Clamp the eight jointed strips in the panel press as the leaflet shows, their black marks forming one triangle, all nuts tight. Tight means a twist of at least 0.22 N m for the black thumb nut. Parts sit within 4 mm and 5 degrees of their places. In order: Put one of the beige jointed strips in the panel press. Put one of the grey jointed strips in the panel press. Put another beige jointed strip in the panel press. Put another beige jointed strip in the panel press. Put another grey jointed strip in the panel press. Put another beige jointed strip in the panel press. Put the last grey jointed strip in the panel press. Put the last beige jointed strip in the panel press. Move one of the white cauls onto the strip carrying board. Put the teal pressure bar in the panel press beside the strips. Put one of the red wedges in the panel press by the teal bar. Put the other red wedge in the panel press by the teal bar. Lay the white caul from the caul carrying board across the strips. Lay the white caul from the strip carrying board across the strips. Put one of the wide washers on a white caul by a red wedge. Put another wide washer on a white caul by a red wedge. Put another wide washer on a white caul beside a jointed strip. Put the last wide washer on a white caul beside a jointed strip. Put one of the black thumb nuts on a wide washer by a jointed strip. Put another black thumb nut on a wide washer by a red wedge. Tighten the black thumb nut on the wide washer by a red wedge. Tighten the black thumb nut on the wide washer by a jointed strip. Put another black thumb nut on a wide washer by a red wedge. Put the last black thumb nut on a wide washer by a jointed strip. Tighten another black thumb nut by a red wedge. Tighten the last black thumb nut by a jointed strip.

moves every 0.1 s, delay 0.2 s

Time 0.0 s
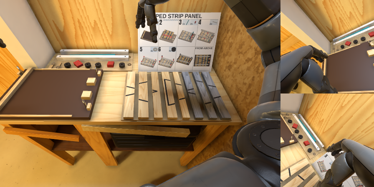C550 R504555367500600500461500592096t517487622i529606624m506607625r482607621e589547318 L400552326501600499539499408096t517513622i529394623m506393625r482393621e374550233 E477550

hold
R500498500 L500498500
R500494500e500494500 L500494500e500494500
R500488500e500488500 L500488500e500488500
R500482499e500483500 L500482499e500483500
R500478499e499480501 L500478499e500480501
R500475500e499477501 L500475500e500477501
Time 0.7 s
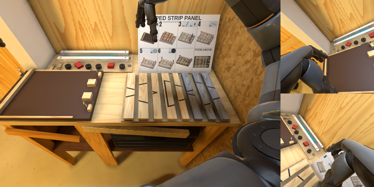C550 R504555367500600500461500592096t517487622i529606624m506607625r482607621e589548318 L400551326501600499539499408096t517513622i529394623m506393625r482393621e374550233 E477550

R500474500e499476501 L500474500e500476501
R500477500e500477500 L500478500e500478500
R500478500e500478500 L500478500e500478500
R500478500e500478500 L501478500e500478500
R500480500e501480500 L501480500e500479500
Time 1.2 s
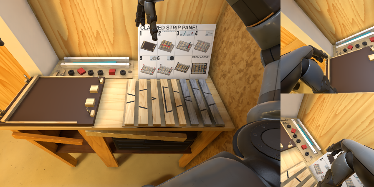C550 R504553367500600500461500592096t517487622i529606624m506607625r482607621e589548319 L400551326501600499539499408096t517513622i529394623m506393625r482393621e374550234 E477550

R501479500e500479500 L500479500e500479500
R500479499e501478500 L500478500e500478500
R500478499e500477500 L500477499e500478500
R500477500e500477500 L500477499e500478499
R500479500e500479500 L500479500e500479499
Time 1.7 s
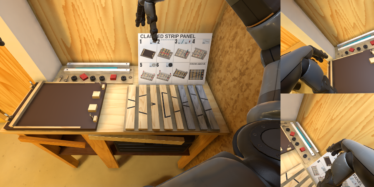C550 R504554367500600500461500592096t517487622i529606624m506607625r482607621e589548319 L400551326501600499539499408096t517513622i529394623m506393625r482393621e374550234 E477550

R500482500e500482500 L500482500e500482500
R500484500e500484500 L500484500e500484500
R500484500e500484500 L500484500e500484500
R500483500e500484500 L500483500e499483500
R500484500e502482499 L500484500e499482499
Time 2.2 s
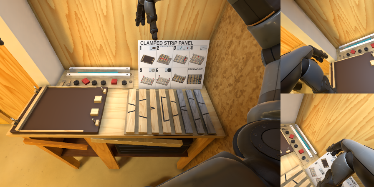C550 R504553367500600500461500592096t517487622i529606624m506607625r482607621e589546319 L400550326500600499539499408096t517513622i529394623m506393625r482393621e374549234 E477550

R500489499e503485498 L500489500e499485498
hold
R500499500
hold
hold
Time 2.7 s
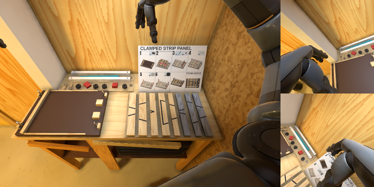C550 R504555367500600500461500592096t517487622i529606623m506607625r482607621e589547318 L400552327501600499539499408096t517513622i529394623m506393625r482393621e374550233 E477550

hold
hold
L501499499e502510507
Le504521514
Le507527519
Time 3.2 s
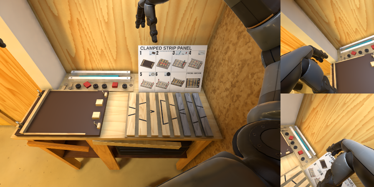C550 R504555367500600500461500592096t517487622i529606623m506607625r482607621e589547318 L400552326500600499539499408096t517513622i529394623m506393625r482393621e374550233 E477550

Le510529522
Le512528522
Le512523519
hold
hold
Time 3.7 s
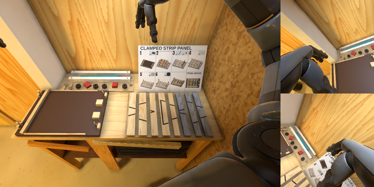C550 R504555367500600500461500592096t517487622i529606623m506607625r482607621e589547318 L400552326501600500539499408096t517513622i529394623m506393625r482393621e378564243 E477550

hold
hold
hold
L496511492500503500500e493503481
L492525482500506500500e486504457
L489536473500509500500e487509444
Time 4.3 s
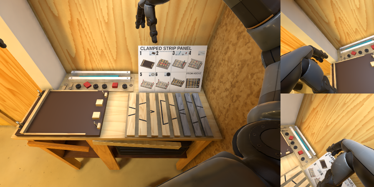C550 R504555367500600500461500592096t517487622i529606623m506607625r482607621e590547318 L400552326501600499539499408096t517513622i529394623m506393625r482393621e380567246 E477550

L487543468500512500500
L486547466500513500500
L487548467500512500500
L488548468499512500500
L487548467499512500500
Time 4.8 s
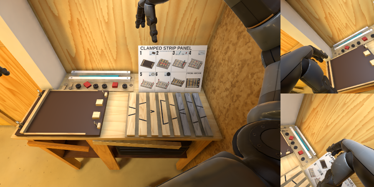C550 R504555367500600500461500592096t517487622i529606623m506607625r482607621e590547319 L394572313500600500521500402096t517513622i529394623m506393625r482393621e376575218 E477550

L486548467499512500500
L486549466499512500500
L486549466500512500500
L486548467500512501500
L486547468499512501500
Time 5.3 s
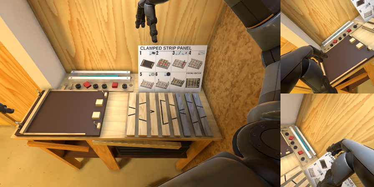C550 R504555367500600500461500592096t517487622i529606623m506607625r482607621e589547318 L387598294500600500498500400096t517513622i529394623m506393625r482393621e388591191 E477550

L487546469499512500500
L489539473499510500500
R500500500 L491530479500507500500
L495517488500504500500
hold
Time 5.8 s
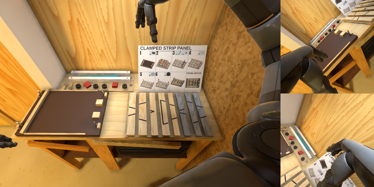C550 R504555367500600500461500592096t517487622i529606623m506607625r482607621e589547318 L380623277500600500477500403096t517513622i529394623m506393625r482393621e402596174 E477550

hold
L500499501
hold
hold
B500500502
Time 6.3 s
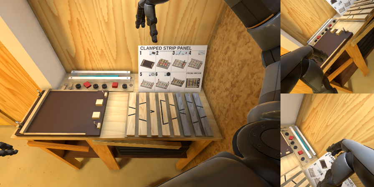C550 R504555367500600500461500592096t517487622i529606623m506607625r482607621e589547318 L378627274500600500473500404096t517513622i529394623m506393625r482393621e404596172 E477550

B501500509
B502500520
B503500531
R497500500 L498501499 B504500541
B505500549
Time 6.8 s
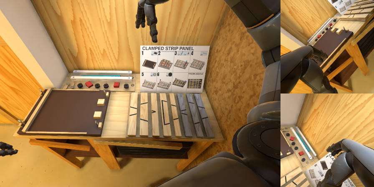C550 R504555367500600500461500592096t517487622i529606623m506607625r482607621e589547318 L378627274500600500473500404096t517513622i529394623m506393625r482393621e403596172 E477550

B505500557
B506500563
B507500569
R499500500 L500500499 B508501573
B508501578
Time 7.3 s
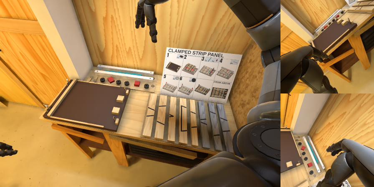C550 R504555367500600500461500592096t517487622i529606623m506607625r482607621e589547318 L378627274500600500473500404096t517513622i529394623m506393625r482393621e404596172 E477550

B508501580
B508501581
B508501580
B507501578
B507501575
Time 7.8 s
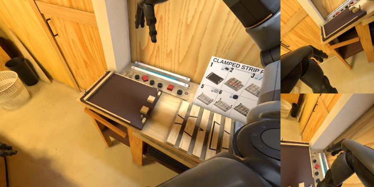C550 R504555367500600500461500592096t517487622i529606623m506607625r482607621e589547318 L378627273500600500473500404096t517513622i529394623m506393625r482393621e404596171 E477550

B507501571
B507501565
B506501558
B505500550
R502499499 L501499500 B504500541
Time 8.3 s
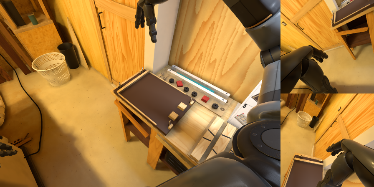C550 R504555367500600500461500592096t517487622i529606623m506607625r482607621e589547319 L378627274500600500473500404096t517513622i529394623m506393625r482393621e404596172 E477550

B503500532
B502500523
R502500500 L501499501 B501500514
hold
R502500500 L501500501
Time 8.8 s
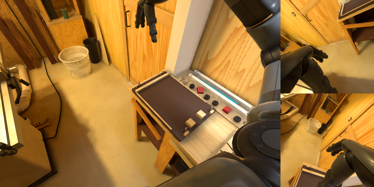C550 R504555367500600500461500592096t517487622i529606623m506607625r482607621e589547319 L378627274500600500473500404096t517513622i529394623m506393625r482393621e405596171 E477550

hold
hold
hold
hold
hold
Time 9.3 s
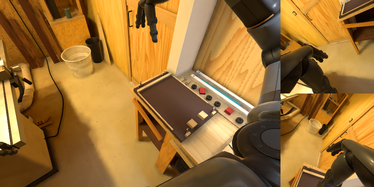C550 R504555367500600500461500592096t517487622i529606623m506607625r482607621e589547318 L378627274500600500473500404096t517513622i529394623m506393625r482393621e404596172 E477550

R498500499499500502500
R494499498498500505500
R488498496497499509500
R483498493496499514500e503507498
R478496491494500519500e504507498
R473494488490500523500e503511498
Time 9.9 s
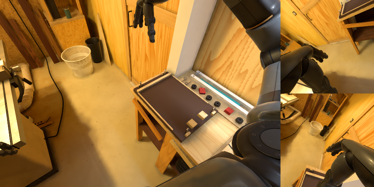C550 R502554366495600498461500592096t517487622i529606623m506607625r482607621e589548318 L378627274500600500473500404096t517513622i529394623m506393625r482393621e404596172 E477550

R468493483485501527500e503515498
R465493479480502531500e503519497
R463491474473503535500e501524497
R462489470464504537500e501528496
R465486470456505538500e499533495
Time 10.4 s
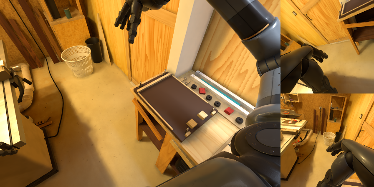C550 R484551357450583476461503592096t517487622i529606623m506607625r482607621e590555317 L378627274500600500473500404096t517513622i529394623m506393625r482393621e404596172 E477550

R473481475447507539500e498537492
R483478486439508539500e499539488
R494478501432508538500e500540484
R505484518426509537500e500541481
R516494534421509537500e499542477
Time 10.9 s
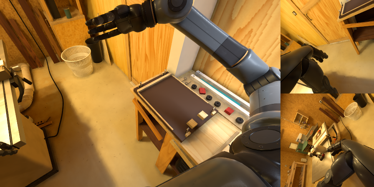C550 R467538342414492450453551572096t517487622i529606623m506607625r482607621e590572314 L378627274500600500473500404096t517513622i529394623m506393625r482393621e404596172 E477550

R525505545419507539500e497542473
R532512549420506541500
R534515547425505541500
R533513539432503542500
R527514528438500540500e474533484
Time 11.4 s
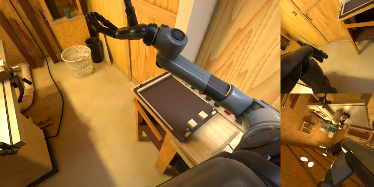C550 R478533365451424542414549489096t517487622i529606623m506607625r482607621e589593302 L378627274500600500473500404096t517513622i529394623m506393625r482393621e404596172 E477550

R517519517442497536500e470530486
R507526505444493532500e468527487
R499533494446491528500e468525485
R497543486448490522500e473521482
R504557485450492515500e485517478
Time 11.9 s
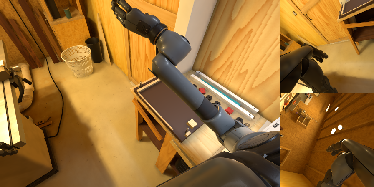C550 R491543380482486597409466478096t517487622i529606623m506607625r482607621e576609293 L378627274500600500473500404096t517513622i529394623m506393625r482393621e404596172 E477550

R521576489451499506500e501512473
R542592493453506498500e516506469
R557595493457511493500
R562586489463513490500
R560572483468513490500
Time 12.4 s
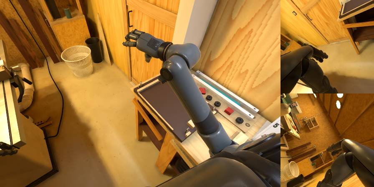C550 R499584373470571564424442529096t517487622i529606623m506607625r482607621e573618279 L378627274500600500473500404096t517513622i529394623m506393625r482393621e404596172 E477550

R554559479473512491500
R546547478477511492500e520493480
R539536480481510493500e517492485
R531527483485508495500e512494488
R523518487489505496500
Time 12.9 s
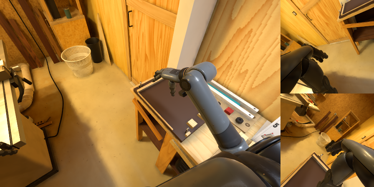C550 R530623362493598517430483569096t517487622i529606623m506607625r482607621e585615264 L378627274500600500473500404096t517513622i529394623m506393625r482393621e404596172 E477550

R513511491493503497500
R505504496
hold
hold
hold
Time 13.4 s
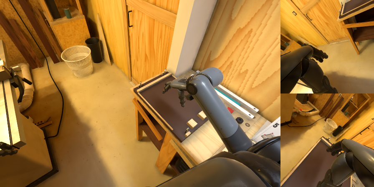C550 R541632355500600500436500577096t517487622i529606623m506607625r482607621e588613260 L378627274500600500473500404096t517513622i529394623m506393625r482393621e404596172 E477550

hold
B504500501
B515500504
B528500507
B540500510
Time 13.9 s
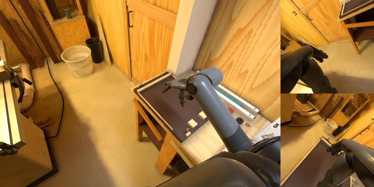C550 R541632355500600500436500577096t517487622i529606623m506607625r482607621e588614260 L378627274500600501473501404096t517513622i529394623m506393625r482393621e404596172 E477550

R498503506 B550501512
B557501515
B561501515
B562501514
B560501514
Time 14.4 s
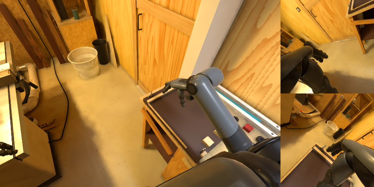C550 R541632355500600500436500577096t517487622i529606623m506607625r482607621e590613256 L378627274500600500473500404096t517513622i529394623m506393625r482393621e405596169 E477550

B555501513
B546500510
B536500508
B523500505
B510500503
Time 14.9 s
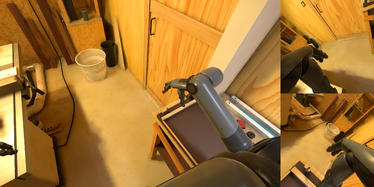C550 R541632354500600499436501577096t517487622i529606623m506607625r482607621e590613256 L378627274500600500473500404096t517513622i529394623m506393625r482393621e405596169 E477550

B502500496
B499500486
B499500474
L500500503 B500500463
R501502502 B500500454
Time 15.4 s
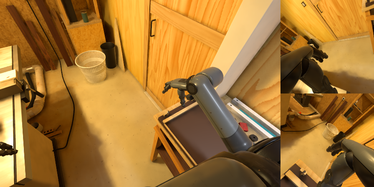C550 R541632355500600500436500577096t517487622i529606623m506607625r482607621e588613262 L378627274500600500473501404096t517513622i529394623m506393625r482393621e404596172 E477550

B500500445
B500500438
L502499499 B500500432
B500500427
B500500422
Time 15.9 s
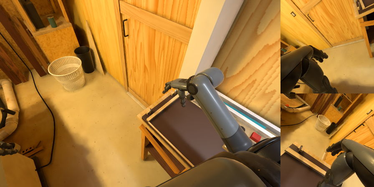C550 R541632355500600500436500577096t517487622i529606623m506607625r482607621e588613262 L378627274500600500473500404096t517513622i529394623m506393625r482393621e405596170 E477550

R501500501 B500500420
B500500420
B500500421
B500500423
B500500427
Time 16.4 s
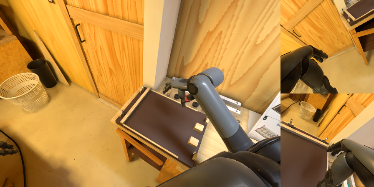C550 R542632355500600500436500577096t517487622i529606623m506607625r482607621e588613262 L378627274500600500473500404096t517513622i529394623m506393625r482393621e405596169 E477550

R499500500 B500500433
B500500440
B500500448
B500500457
R499499499 L500500499 B500500467
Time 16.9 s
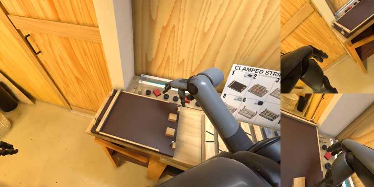C550 R541632355500600500436500577096t517487622i529606623m506607625r482607621e589613259 L378627274500600500473500404096t517513622i529394623m506393625r482393621e404596172 E477550

B500500478
R499500500 L499500499 B500500489
R498500501 L499500498 B501500493
B503500486
R500500500 B506500471
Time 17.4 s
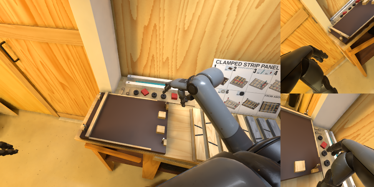C550 R541632355500600500436500577096t517487622i529606623m506607625r482607621e589613260 L378627274500600500473500404096t517513622i529394623m506393625r482393621e404596172 E477550

R502501500 L500500503 B509500455
B512500443
L501500503 B513499434
R501500501 B514499429
B515499428
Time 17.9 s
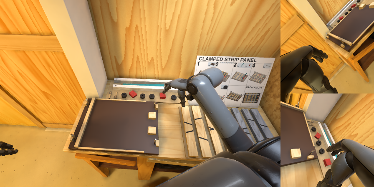C550 R541632355500600500436500577096t517487622i529606623m506607625r482607621e589613260 L378627274500600501473501404096t517513622i529394623m506393625r482393621e404596173 E477550

B515499431
B513499436
B511499445
B509500457
B506500472
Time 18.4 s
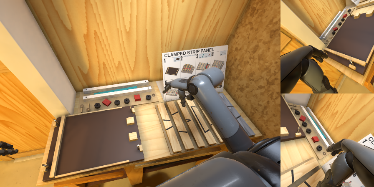C550 R541632354500600500436500577096t517487622i529606623m506607625r482607621e588613261 L378627274500600500473500404096t517513622i529394623m506393625r482393621e405596169 E477550

R499499499 B503500488
R498499499 L499500497
hold
hold
hold
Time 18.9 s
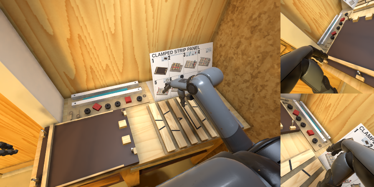C550 R541632355500600500436500577096t517487622i529606623m506607625r482607621e589613260 L378627274500600500473500404096t517513622i529394623m506393625r482393621e404596172 E477550

hold
hold
hold
hold
E510513
E527534
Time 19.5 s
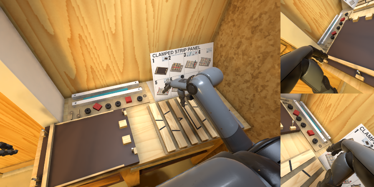C550 R541632355500600500436500577096t517487622i529606623m506607625r482607621e589613260 L378627274500600500473500404096t517513622i529394623m506393625r482393621e404596172 E477550

E541553
E542554
hold
hold
hold
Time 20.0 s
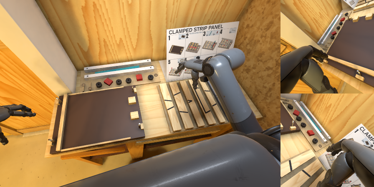C560 R558629350500600500447500585096t517487622i529606623m506607625r482607621e592610250 L385624293500600500461500408096t517513622i529394623m506393625r482393621e397593188 E485560

hold
hold
hold
hold
R507505497500492500500t500503501i500497501m500496500r500496500
R514511493501483501500t500509502i499491501m500490500r501491500
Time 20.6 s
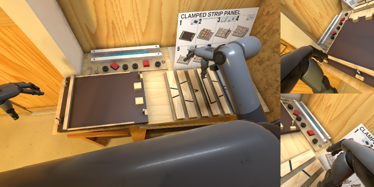C564 R563628348500600500452500587096t517487622i529606623m506607625r482607621e593609246 L388623299500600500456500410096t517513622i529394623m506393625r482393621e395592194 E488563

R520517491501476501500t500511501i499489501m500488500r501488500
R525520489500472501500t500511501i499488500m500488500r501488500
R526520489500470502500t500511500i499489500m500488500r501488500e514489503
R526521488501470502500t500512500i499488500m500488500r501488500
R525521489501469502500t500511500i499488500m500488500r501488500
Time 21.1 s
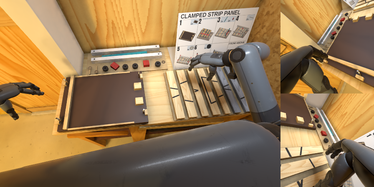C564 R572635344499600501422499562077t517500624i528592625m506593625r483593621e599604245 L388623299500600500456500410096t517513622i529394623m506393625r482393621e395592194 E488563

R526520489500469501500t500511500i499490500m500494500r501494500
R526520489500470501500t500503500i500495500m500495500r500495500
R524521489500471501500t500503500i500498500m500496500r500497500
R519521491500477501500t500503500i500499500
R512520494499485500500i500497500m500499500
